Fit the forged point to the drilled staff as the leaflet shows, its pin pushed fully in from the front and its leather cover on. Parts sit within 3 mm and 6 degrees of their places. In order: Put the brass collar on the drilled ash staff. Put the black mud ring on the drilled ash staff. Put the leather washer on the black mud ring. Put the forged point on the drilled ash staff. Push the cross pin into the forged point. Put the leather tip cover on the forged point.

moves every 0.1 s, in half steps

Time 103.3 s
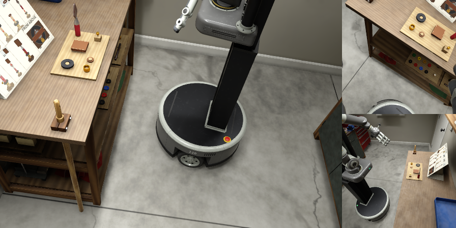C551 R521673512433573486461482590152t500408676i530590678m500590678r470590678e600589609

hold
Ri500503499r500503499
Ri500513494r500513494
Ri500521490r500521490
Ri500528482r500528482
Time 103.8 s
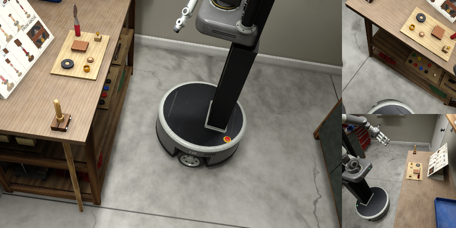C551 R521673512433573486461482590152t500408676i530601674m500590678r470601674e600589609

Ri500521485r500521485
Ri500512490r500512490
hold
Ri500508494r500508494
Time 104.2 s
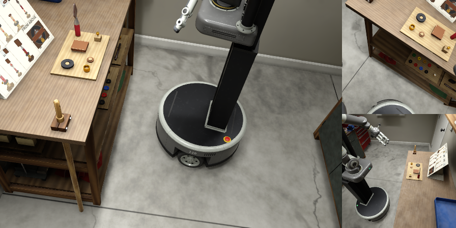C551 R521673512433573486461482590152t500407676i530618663m500590678r470618663e600589609

Rt500501500i500507494m500499500r500507494
R492506499500498500500t500509500m500491500
R479514499500496500500t500512500m500488500
R456528498499494497500t500511500m500489500
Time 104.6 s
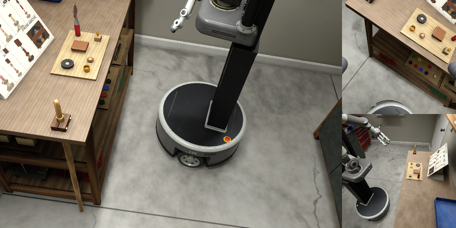C551 R518675512434573484459482589140t500417677i530625657m500580679r470625657e600589608

R435544497497490497500t500509499m500490499
R422558499497486497500t500508499m500489499
R418564500496484499500t500507500m500489500
R419566502496484499500t500507500m500488500
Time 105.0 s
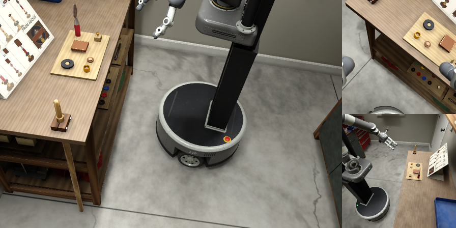C551 R503686511437574478451484586121t500425676i530625657m500569678r470625657e594588600

R419568502497484497500t500507500m500487500
R420568505497484497500t500507500m500488500
R420568505496486499500t500508500m500488500
R422570505496486499500t500508500m500488500
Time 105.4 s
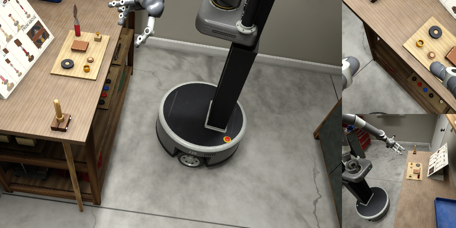C551 R486701512442575470441487580100t500432676i530625657m500555678r470625657e582589588

R423572508497484497500t500509500m500488500
R423570508497484497500t500510500m500488500
R425568509497486497500t500510500m500488500e411530464
R426568507497486497500t500510500m500488500e403536474
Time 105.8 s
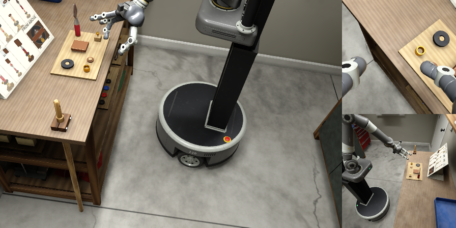C551 R468720513449577462431490572073t500443676i530625657m500539678r470625657e564594577

R423570508497486497500t500509500m500495500
R426574507497484497500t500511500m500495500
R426574507497484497500t500511500m500497500
R428574507497486497500t500512500e406560491
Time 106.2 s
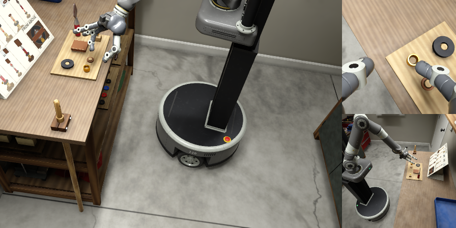C551 R452736515456578455423494564055t500454676i530625657m500533678r470625657e541605575

R430572506497486497500t500512500e415564490
R442560504499488497500t500503499m500494499
R459542503498492499500t500510497i500497503m500482495r500497503
R476522502499496502500t500502500i500499500m500499500r500499500
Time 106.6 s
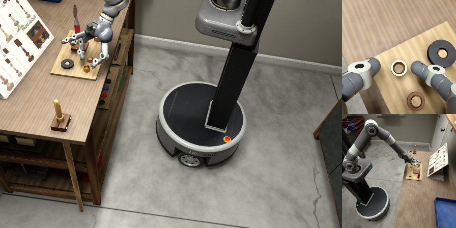C551 R441748516461578451418496558036t500463675i530624658m500523676r470624658e526617574

R491508501500498500500t500510498i500498502m500492498r500498502
R498500499t500502501i500502498m500510503r500502498
hold
hold
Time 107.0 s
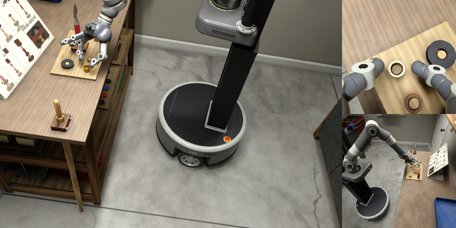C551 R440749516462578451418496557039t500467676i530623659m500529678r470623659e525618574

R501518498499500502500i500502498r500502498
R499538497
R498544499
R498534499
